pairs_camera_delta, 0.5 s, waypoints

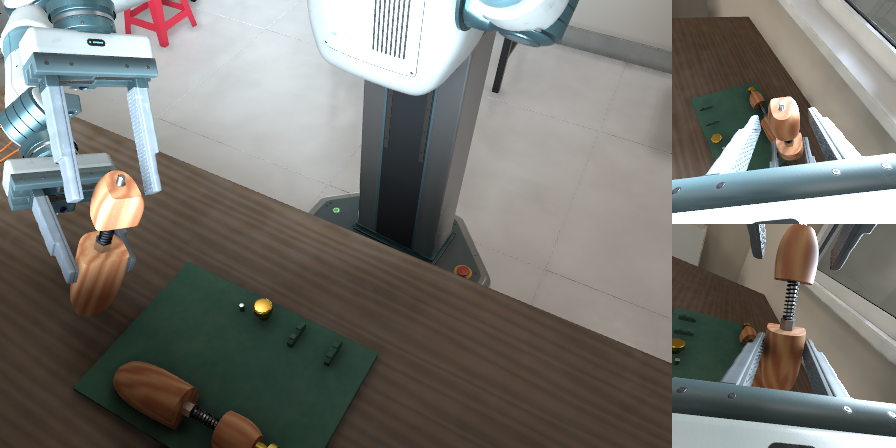R -286 49 709, 51 75 -42, -75 15 -65, 57. L -242 -41 640, 19 98 -1, -75 13 -65, 74. Base. Camera 748, 1 -67 -74

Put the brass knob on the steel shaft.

R: position x=+1 y=-1 z=+0 rotation rx=+0.5 ry=+0.0 rz=+0.0 grip=-10 | L: position x=+61 y=-16 z=+24 rotation rx=+9.8 ry=-24.4 rz=-1.1 | base forward=+0 left=-1 turn_left=+0.0
